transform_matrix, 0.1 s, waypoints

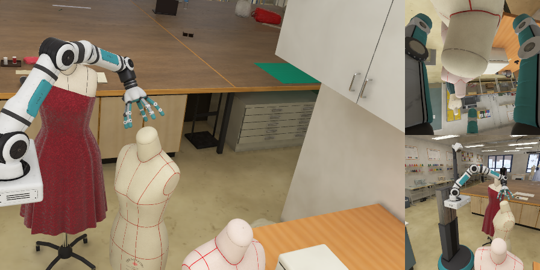R 627 240 1308, 27 -52 -81, 70 -47 54, 158, tips 0 -90 147, 86 -28 147, 53 73 147, -53 73 147, -86 -28 147. Camera 45 -1356 2149, 43 78 -46, 90 -41 15
matrix: 0.660 0.700 0.274 0.627 0.714 -0.470 -0.520 0.240 -0.235 0.538 -0.809 1.308; gripper: 0.158; thumb: 0.000 -0.090 0.147; index: 0.086 -0.028 0.147; middle: 0.053 0.073 0.147; ring: -0.053 0.073 0.147; little: -0.086 -0.028 0.147

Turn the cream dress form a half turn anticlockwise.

matrix: 0.656 0.705 0.270 0.627 0.716 -0.466 -0.520 0.238 -0.241 0.534 -0.810 1.304; thumb: 0.000 -0.088 0.147; index: 0.083 -0.027 0.147; middle: 0.052 0.071 0.147; ring: -0.052 0.072 0.147; little: -0.083 -0.027 0.147
